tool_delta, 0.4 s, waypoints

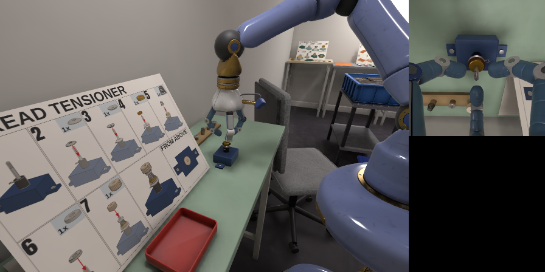R 63 277 560, 1 100 0, -83 1 -55, 31, tips 0 -23 132, 20 12 133, -20 12 133. Base. Camera 357, -1 44 90, 100 1 0

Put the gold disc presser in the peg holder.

R500499521500500500499t500500500i500500500m500500500 B500500500
